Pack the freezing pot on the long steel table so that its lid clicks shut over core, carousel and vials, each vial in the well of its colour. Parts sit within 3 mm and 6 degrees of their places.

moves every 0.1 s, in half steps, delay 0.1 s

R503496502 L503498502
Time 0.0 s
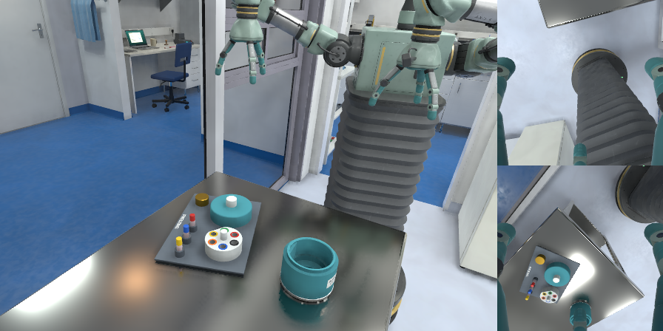C526 R499544495500600500598500478142t500418647i571541647m429541647e500495565 L603550449500600500402500522142t500582647i571459647m429459647e673502450

B502497504
B508488513
B517477526
B525466539
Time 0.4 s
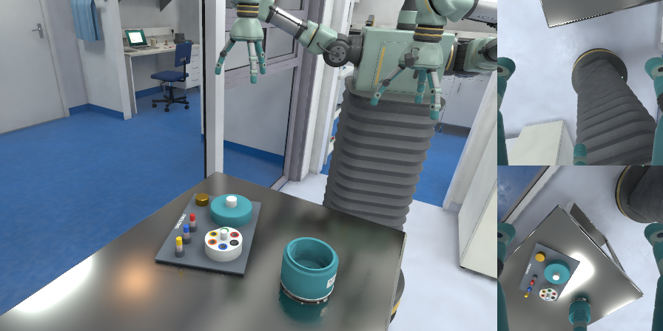C526 R499543491500600500598500480142t500418647i571541647m429541647e497495562 L604549448500600500402500520142t500582647i571459647m429459647e672502450

B532458548
B536452555
B538450558
B538450558
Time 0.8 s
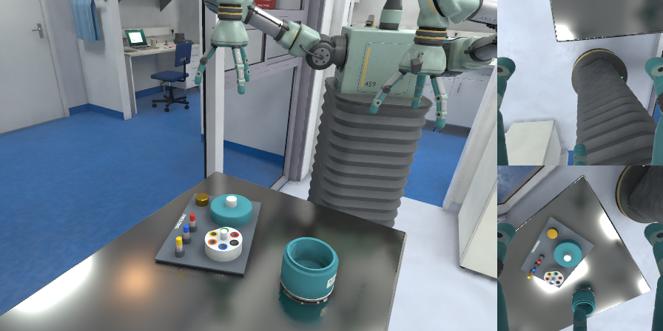C526 R488545460500600500600500494142t500418647i571541647m429541647e480495534 L597550433500600500400500505142t500582647i571459647m429459647e667502446

B535454554
B530460546
B523469536
B515479524
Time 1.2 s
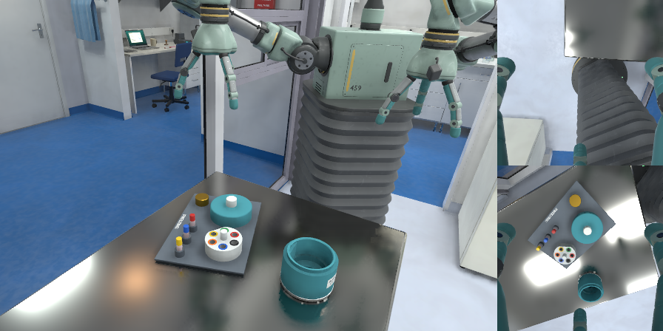C526 R483545427500600500599500510142t500418647i571541647m429541647e461495494 L596550417500600500401500490142t500582647i571459647m429459647e663502441

hold
hold
hold
hold
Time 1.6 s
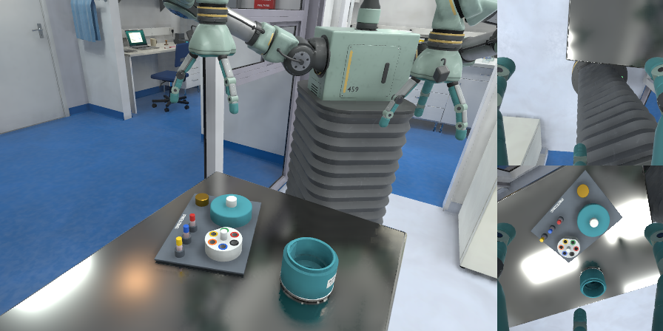C526 R484544424500600500599500512142t500418647i571541647m429541647e460495491 L596550416500600500401500488142t500582647i571459647m429459647e662502441

hold
hold
hold
hold
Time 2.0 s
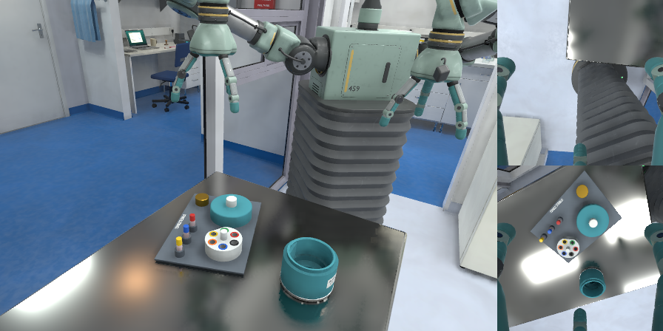C526 R483545423500600500599500512142t500418647i571541647m429541647e460495490 L595550416500600500401500488142t500582647i571459647m429459647e661502440

hold
hold
hold
hold
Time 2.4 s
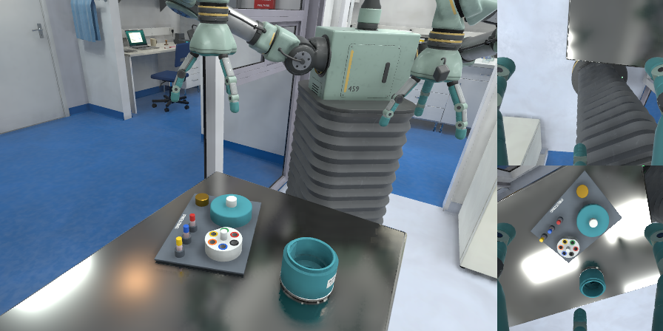C526 R484544424500600500599500512142t500418647i571541647m429541647e460495490 L596550416500600500401500488142t500582647i571459647m429459647e662502440

hold
Rt500506503i497499501m503499501
Rt500534510i486493506m513492506
Rt500566507i466483510m533481510
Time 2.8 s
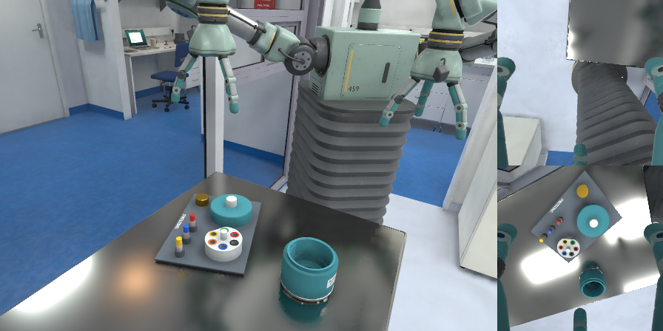C526 R483544424500600500599500512134t500429652i567539649m433539649e460495490 L596550416500600500401500488142t500582647i571459647m429459647e661502440

Rt500587491i456478508m542475508
Rt500580474i459480503m540476503
Rt500548476m524485500
Ri488494499
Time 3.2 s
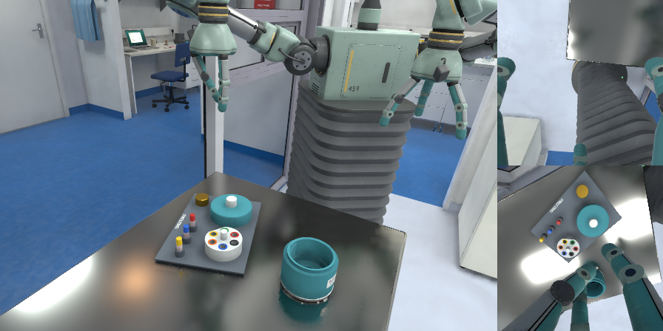C526 R483544424500600500599500512037t500527636i521516656m477512657e460495490 L596550416500600500401500488142t500582647i571459647m429459647e661502440

Rt500507494i494497499m507496499
Ri495497499m505497499
R501506508500494500500m504498499
R499522514498486499500
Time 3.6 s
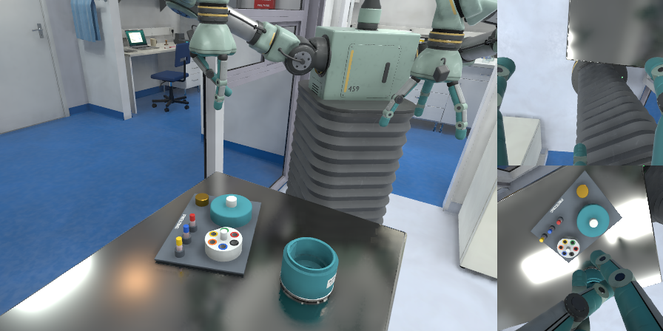C526 R483545424500600500599500513032t500534630i514513655m484508656e460495490 L596550416500600500401500488142t500582647i571459647m429459647e661502440

R491546524498476499500
R487570533500472497500i499500500
R484580536500472497500
R486580537500476497500
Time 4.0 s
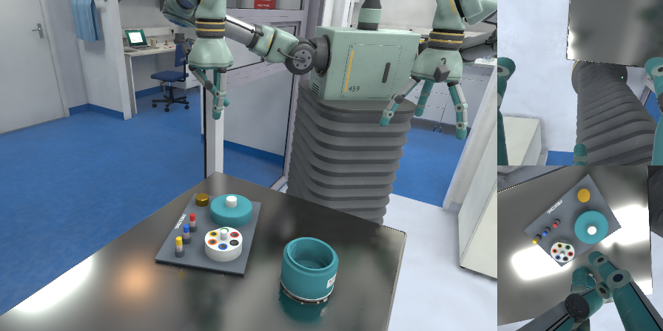C526 R481555428502600500596498527030t500534630i513512655m485508655e455505494 L596550416500600500401500488142t500582647i571459647m429459647e661502440

R488572534498480499500
R491568531500482500500e481578518
R492564529500482500500e488546521
R492564529501482498500e495502529
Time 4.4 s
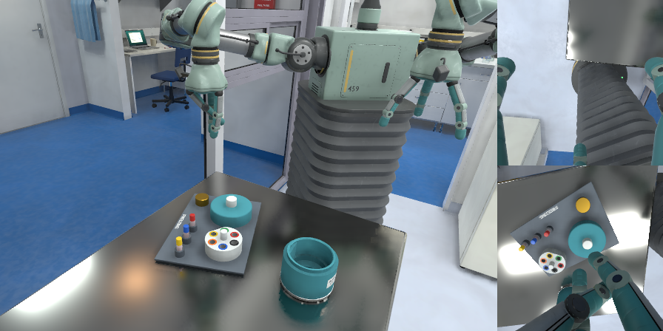C526 R479567433503600499593498537030t500534630i513512655m485508655e452517497 L596550416500600500401500488142t500582647i571459647m429459647e661502440

R489562530501484498500e498480532
R489572533501482498500
R485588534500478497500
R487600536500474497500
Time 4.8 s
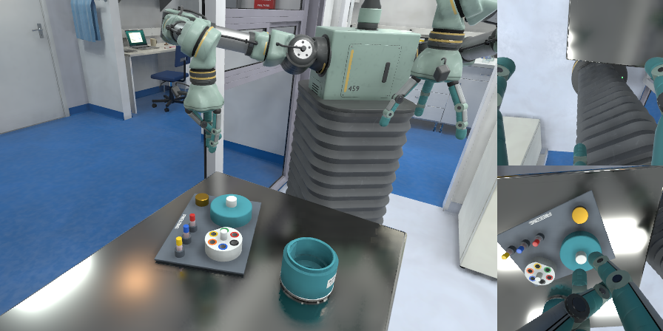C526 R477579437504600500588497547030t500534630i513512655m485508655e451516503 L596550416500600500401500488142t500582647i571459647m429459647e662502440

R488600531500472497500
R491588524500474497500
R495572516498478499500
R500552510500486500500
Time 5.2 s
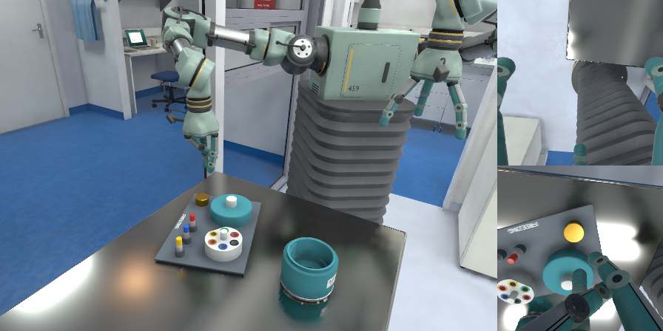C526 R475597442506600501579495561030t500534630i513512655m485508655e451516505 L596550416500600500401500488142t500582647i571459647m429459647e661502440

R501528506
R502510504
hold
hold
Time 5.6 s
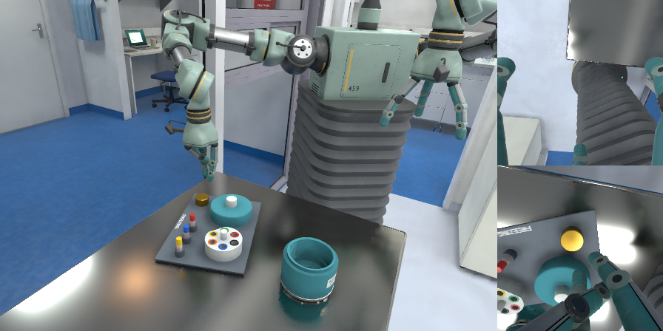C526 R475602442506600502577495564030t500534630i513512655m485508655e451517504 L596550416500600500401500488142t500582647i571459647m429459647e661502440

hold
hold
hold
R503494502
R505494504
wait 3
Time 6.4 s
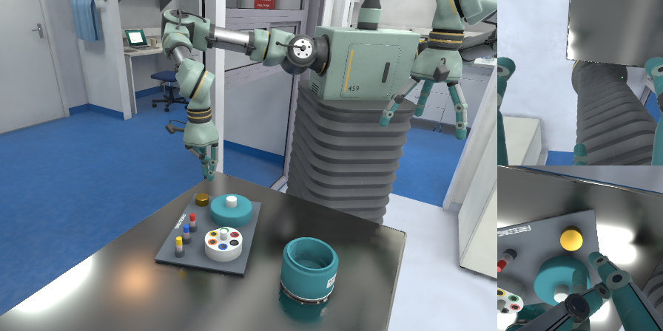C526 R475601443505600502577495564030t500534630i513512655m485508655e451517504 L596550416500600500401500488142t500582647i571459647m429459647e661502440

Rt500494505
Rt500492506
Rt500492506
Rt500495502
Rt500489507
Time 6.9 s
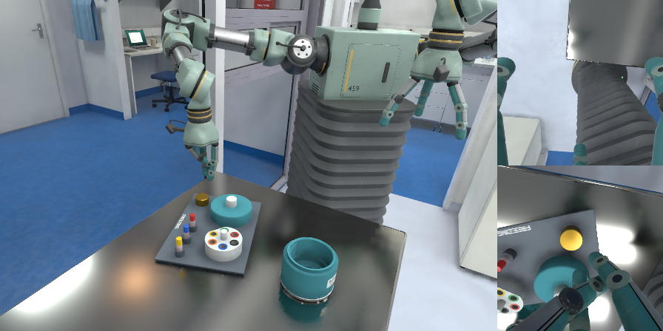C526 R475601443505600502577495564025t500526636i513512655m485508655e451517504 L596550416500600500401500488142t500582647i571459647m429459647e661502440

Rt500483511
Rt500482511
Rt500481509
Rt500481508
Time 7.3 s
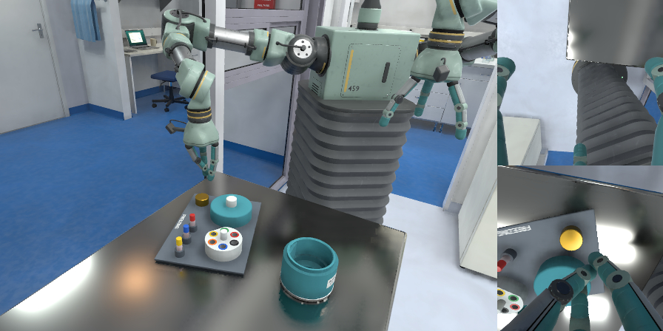C526 R475601443505600502577495564014t500510646i513512655m485508655e451517504 L596550416500600500401500488142t500582647i571459647m429459647e661502440

Rt500482506
Rt500483504
Rt500485503
Rt500481503
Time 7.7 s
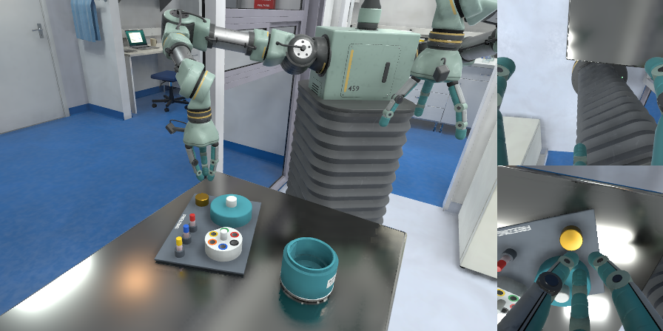C526 R475601443505600502577495564018t500484655i513512655m485508655e451517504 L596550416500600500401500488142t500582647i571459647m429459647e661502440

Rt500496501
R500500503t500496500
R502504501t500496500
R503508502t500496500
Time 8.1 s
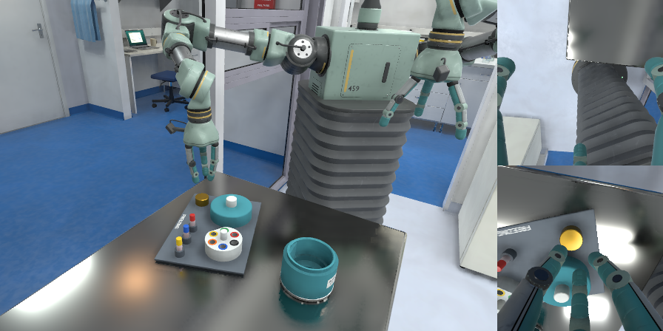C526 R475601443505600502577495564024t500475657i513512655m485508655e451517504 L596550416500600500401500488142t500582647i571459647m429459647e661502440

R503508502t500496500
R503508502t500496500
R502508501
R503508500t500496500
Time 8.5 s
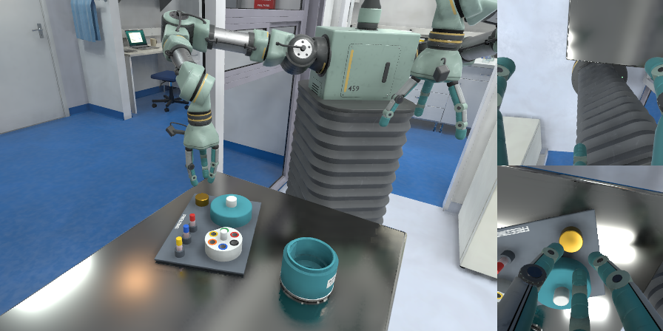C526 R475603442506600502577495564029t500469657i513512655m485508655e450518504 L596550416500600500401500488142t500582647i571459647m429459647e661502440

R503508500t500496500
R504508501
R503510502t500496500
R503510502t500496500
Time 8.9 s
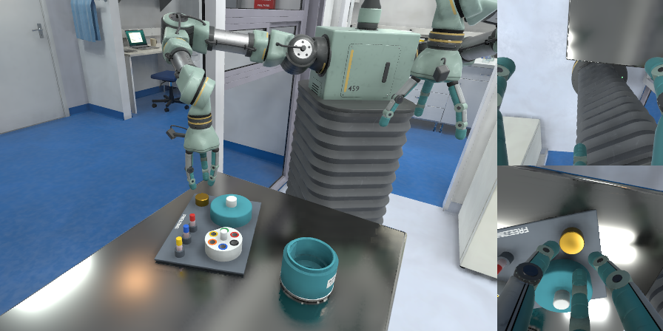C526 R476605442505600502577495564032t500463657i513512655m485508655e450519503 L596550416500600500401500488142t500582647i571459647m429459647e661502440

R503512502
R503514500t500496500
R503516500
R503516500497498500500t500496500
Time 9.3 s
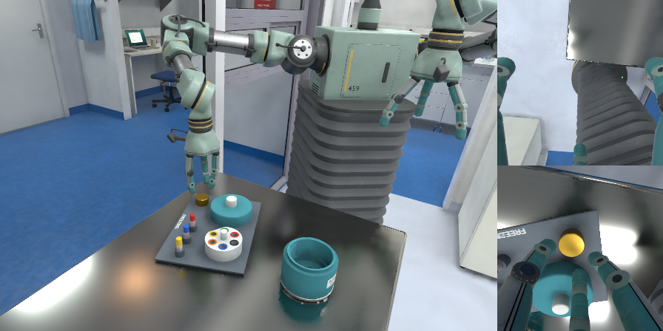C526 R476608442506600502577495564035t500459657i513512655m485508655e450521502 L596550416500600500401500488142t500582647i571459647m429459647e661502440

R504514501t500496500
R504514501
R504514501500500500500t500496500
R502516501t500496500
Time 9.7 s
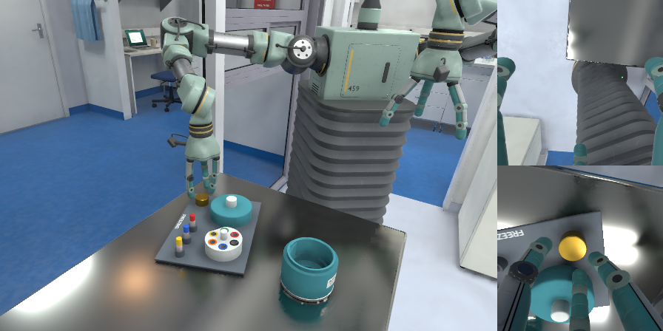C526 R476611441505600501576495565038t500455657i513512655m485508655e450522501 L596550416500600500401500488142t500582647i571459647m429459647e661502440

R503516502
R503516502t500496500
R503518502
R502514504t500496500
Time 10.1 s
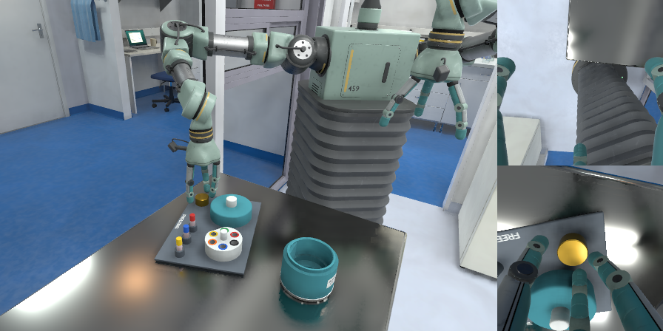C526 R476614441506600501576495564041t500450657i513512655m485508655e450524500 L596550416500600500401500488142t500582647i571459647m429459647e661502440

R502510504t500496499
hold
Rt500496499
hold
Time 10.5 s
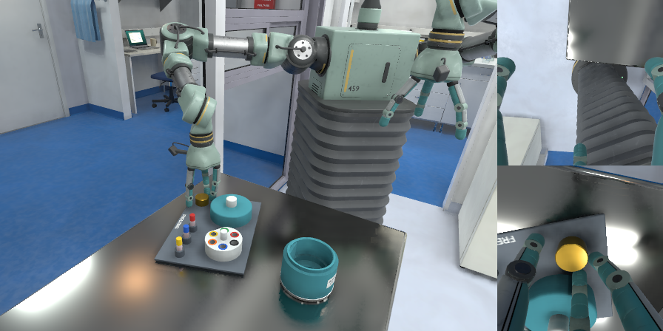C526 R476617441506600501576495565044t500446656i513512655m485508655e450526500 L596550416500600500401500488142t500582647i571459647m429459647e661502440

Rt500496499
Rt500496499
Rt500498500
Rt500498500
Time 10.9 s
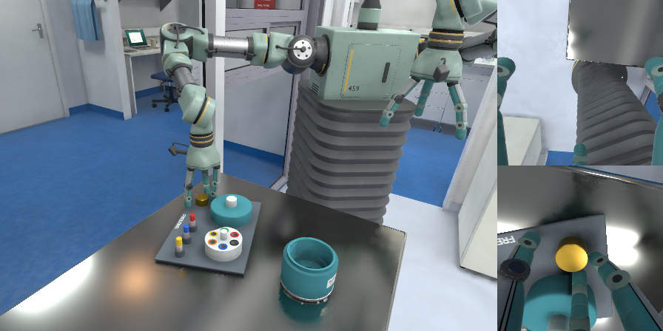C526 R476617441506600501576495564047t500441655i513512655m485508655e450526500 L596550416500600500401500488142t500582647i571459647m429459647e661502440

Rt500498500
Rt500504501
hold
hold
Rt500505501
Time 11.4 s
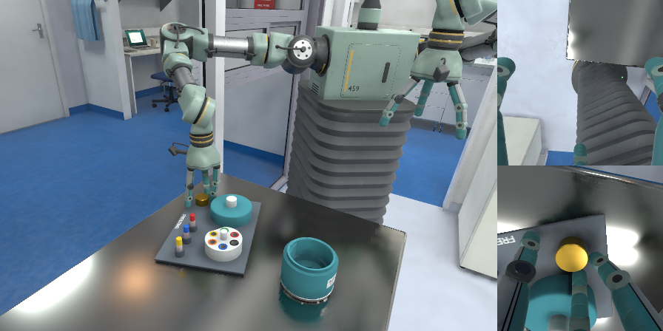C526 R476617441506600501576495564046t500442656i513512655m485508655e450526500 L596550416500600500401500488142t500582647i571459647m429459647e661502440

Rt500505501
Rt500505501
Rt500505501
Rt500505500
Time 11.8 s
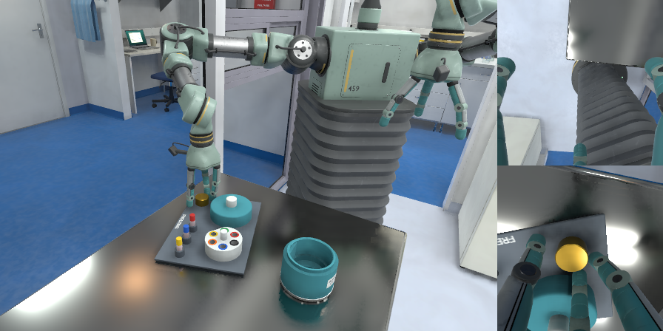C526 R476617441506600501576495564042t500448657i513512655m485508655e450526500 L596550416500600500401500488142t500582647i571459647m429459647e661502440

Rt500505500
Rt500505500
Rt500505500
Rt500511500
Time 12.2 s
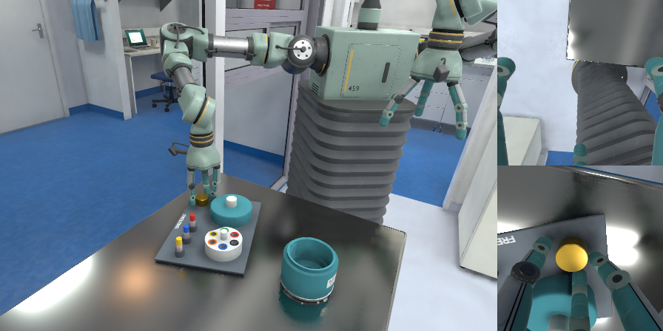C526 R476617441506600501576495564037t500456657i513512655m485508655e450526500 L596550416500600500401500488142t500582647i571459647m429459647e661502440

Rt500511499
Rt500511499
Rt500511499
Rt500511498
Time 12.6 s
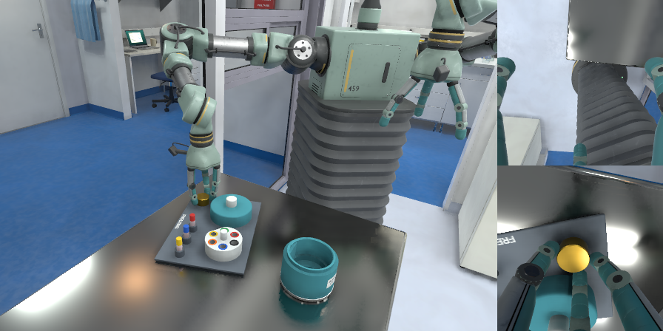C526 R476617441506600501576495564032t500465657i513514655m485509655e450526500 L596550416500600500401500488142t500582647i571459647m429459647e661502440

Rt500511498
Rt500509498i499496500m501497500
Rt500507499i499494499
Ri497493499m503496499
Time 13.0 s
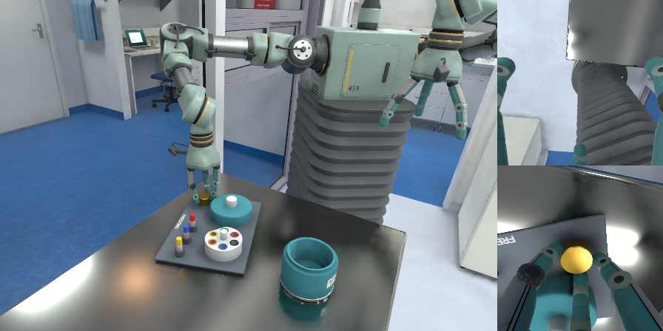C526 R476617441506600501576495564032t500469656i514517656m483510656e450526500 L596550416500600500401500488142t500582647i571459647m429459647e661502440

hold
hold
hold
R502492501
R502482501
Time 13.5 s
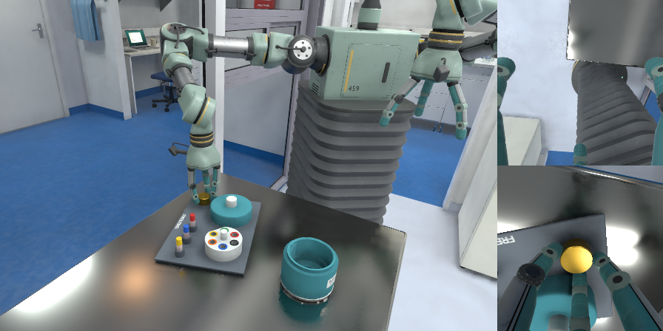C526 R476617441506600501576495564032t500469657i514516656m483509656e450526500 L596550416500600500401500488142t500582647i571459647m429459647e661502440

R502472501
R502462504
R502460504
R502466504
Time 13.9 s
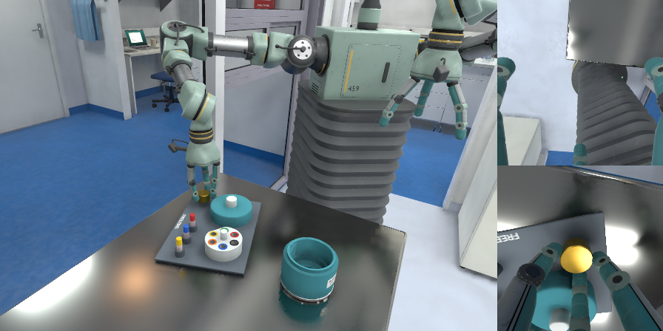C526 R476613441506600501576495564032t500468657i515516656m483509656e450523501 L596550416500600500401500488142t500582647i571459647m429459647e661502440

R502478501
R502488501
hold
hold
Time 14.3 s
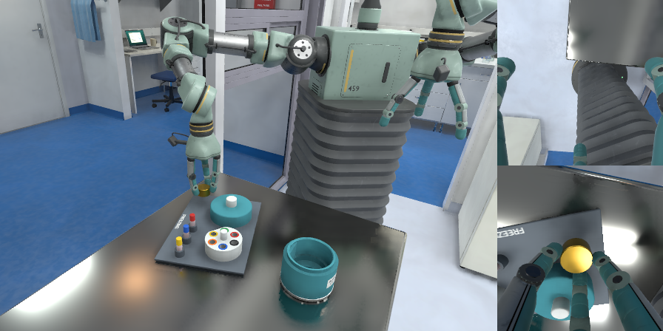C526 R476609441506600501576495564032t500468657i515516656m483509656e450522501 L596550416500600500401500488142t500582647i571459647m429459647e661502440

hold
hold
R504468501
R511440496
R527416476
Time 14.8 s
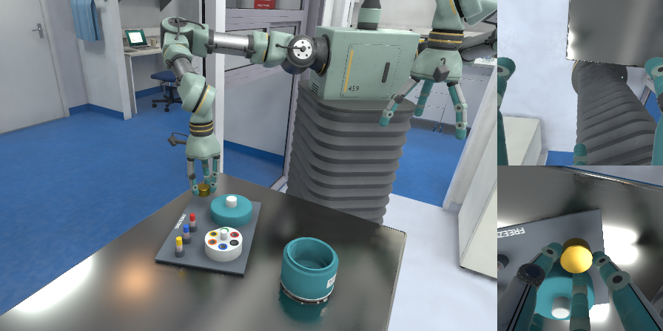C526 R476609441506600501576495564032t500468657i515516656m483509656e450522501 L596550416500600500401500488142t500582647i571459647m429459647e662502440

R548414456
R569428432499500502500
R582448420e523650398
R589468410
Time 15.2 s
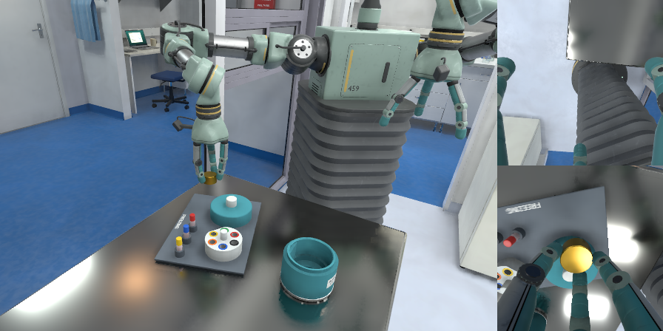C526 R483595434505600501576496565032t500468657i515516656m483509656e450527497 L596550416500600500401500488142t500582647i571459647m429459647e662502440

R595480407
R599486408500500500500
R599490408e571534372
R599494408e572506381
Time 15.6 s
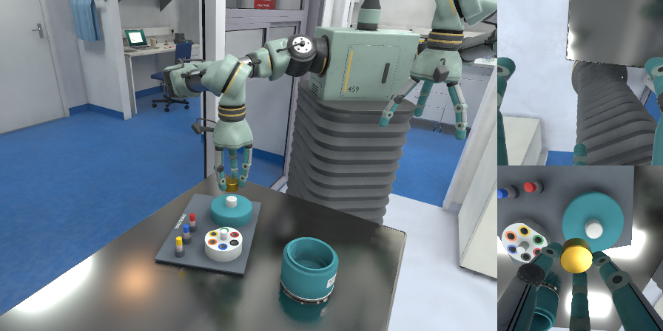C526 R498592418505600500576496564032t500468657i515516656m483509656e459549475 L596550416500600500401500488142t500582647i571459647m429459647e661502440

R596496408e574494391 L503496505
R595496407497500500500e578486396
R593496405e584484401
R593500405e590486406
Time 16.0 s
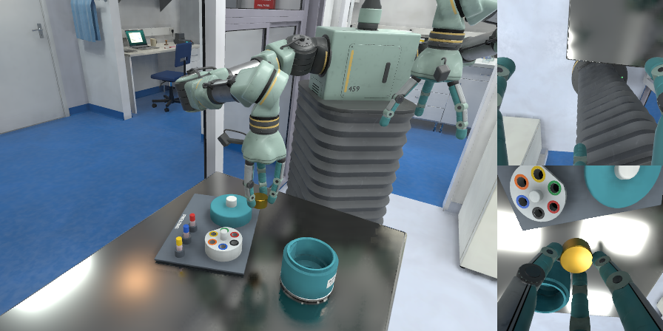C526 R515591401505600501576496565032t500468657i515516656m483509656e471549456 L596550416500600500401500488142t500582647i571459647m429459647e662502441

R594502408
R587508416497500500500e594488424
R579512427
R560520443
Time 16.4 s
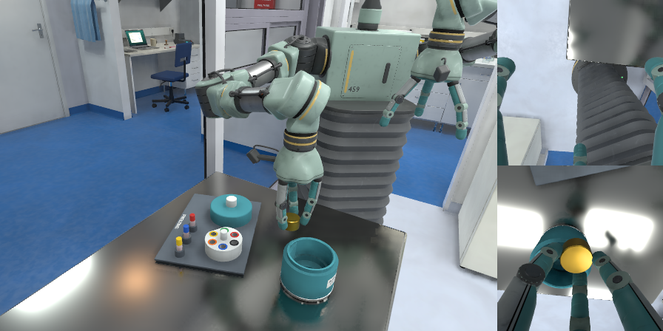C526 R531593384505600500576496565032t500468657i515516656m483509656e487547440 L596550416500600500401500488142t500582647i571459647m429459647e661502441

R544526461
R523522480
R511512493
hold
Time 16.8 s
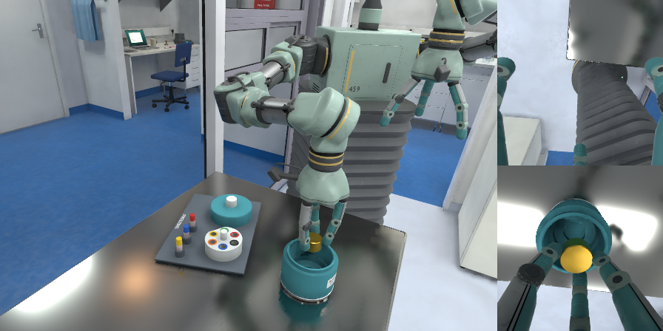C526 R539597375505600500576496565032t500468657i515516656m483509656e497548434 L596550416500600500401500488142t500582647i571459647m429459647e661502441

hold
R503494502499500502500
hold
hold
